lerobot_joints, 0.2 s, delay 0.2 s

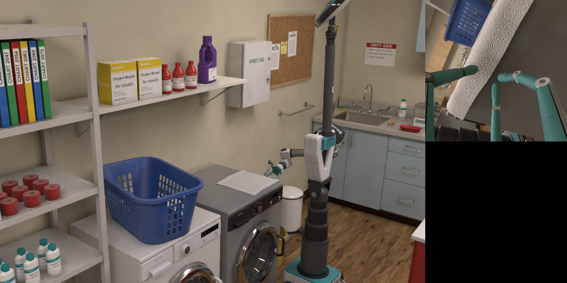R joints 32 53 -40 73 142 -81 78, 506 -208 805, -1 98 -18, 0 -18 -98, 30, tips 0 -42 200, 9 5 199, -10 6 199. Torso joints 339. Base. Camera -1052 2261 1971, 61 -74 -29, -77 -64 1
{"j1.pos": 31.9, "j2.pos": 52.9, "j3.pos": -40.0, "j4.pos": 72.7, "j5.pos": 141.6, "j6.pos": -80.6, "j7.pos": 78.1, "grip.pos": 17, "thumb_x.pos": 0.0, "thumb_y.pos": -42.4, "thumb_z.pos": 199.8, "index_x.pos": 9.4, "index_y.pos": 5.0, "index_z.pos": 199.2, "middle_x.pos": -9.7, "middle_y.pos": 5.6, "middle_z.pos": 199.2, "t1.pos": 338.7, "forward.pos": 0.0, "left.pos": 0.0, "turn_left.pos": 0.0}

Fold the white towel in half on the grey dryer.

{"j1.pos": 31.6, "j2.pos": 52.8, "j3.pos": -42.3, "j4.pos": 79.6, "j5.pos": 141.2, "j6.pos": -73.6, "j7.pos": 80.5, "grip.pos": 17, "thumb_x.pos": 0.0, "thumb_y.pos": -42.5, "thumb_z.pos": 199.8, "index_x.pos": 9.5, "index_y.pos": 5.0, "index_z.pos": 199.2, "middle_x.pos": -9.7, "middle_y.pos": 5.8, "middle_z.pos": 199.2, "t1.pos": 338.6, "forward.pos": 0.1, "left.pos": 0.2, "turn_left.pos": 0.0}
